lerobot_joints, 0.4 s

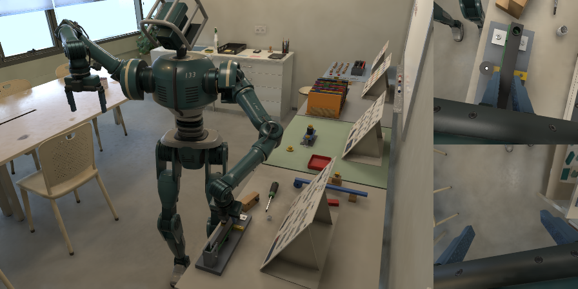R joints -20 138 36 107 -45 84 -142, 390 -254 483, 0 0 -100, 0 100 0, 110. L joints 60 37 -82 71 -100 96 -160, 433 268 74, -41 9 -91, 24 97 -1, 20. Torso joints 493. Base. Camera 1439 436 925, -87 -18 -46, -19 98 -3
{"right_j1.pos": -19.6, "right_j2.pos": 138.0, "right_j3.pos": 36.4, "right_j4.pos": 106.6, "right_j5.pos": -45.1, "right_j6.pos": 84.2, "right_j7.pos": -141.9, "right_grip.pos": 100, "left_j1.pos": 59.8, "left_j2.pos": 36.6, "left_j3.pos": -82.0, "left_j4.pos": 70.7, "left_j5.pos": -100.2, "left_j6.pos": 95.7, "left_j7.pos": -159.6, "left_grip.pos": 18, "t1.pos": 492.8, "forward.pos": 0.0, "left.pos": 0.0, "turn_left.pos": 0.0}

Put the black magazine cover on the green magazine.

{"right_j1.pos": -19.8, "right_j2.pos": 138.3, "right_j3.pos": 36.5, "right_j4.pos": 106.4, "right_j5.pos": -45.0, "right_j6.pos": 84.2, "right_j7.pos": -141.9, "right_grip.pos": 100, "left_j1.pos": 59.6, "left_j2.pos": 36.7, "left_j3.pos": -82.2, "left_j4.pos": 69.6, "left_j5.pos": -100.4, "left_j6.pos": 95.4, "left_j7.pos": -160.3, "left_grip.pos": 11, "t1.pos": 492.5, "forward.pos": -0.1, "left.pos": 0.1, "turn_left.pos": 0.0}
